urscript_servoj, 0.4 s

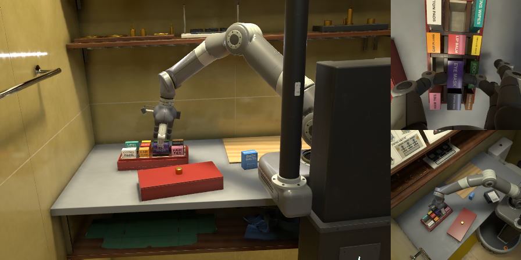R joints -37 46 5 75 -11 59 27, 581 478 90, 4 20 -98, 99 -10 2, 30, tips 0 -29 158, 30 94 176, 0 24 160, -30 98 176. Torso joints 720. Camera -865 492 606, 95 -11 -31, -13 -99 -4
servoj([-0.6399, 0.7979, 0.0886, 1.3116, -0.1965, 1.0226, 0.4775])
rq_move(204)
set_thumb([0.000, -0.029, 0.158])
set_index([0.030, 0.094, 0.176])
set_middle([0.000, 0.024, 0.160])
set_ring([-0.030, 0.098, 0.176])
set_torso([0.720])

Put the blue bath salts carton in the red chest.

servoj([-0.6366, 0.7818, 0.0885, 1.3162, -0.1993, 1.0359, 0.4711])
rq_move(189)
set_thumb([0.000, -0.032, 0.158])
set_index([0.030, 0.117, 0.163])
set_middle([0.000, 0.030, 0.160])
set_ring([-0.030, 0.121, 0.160])
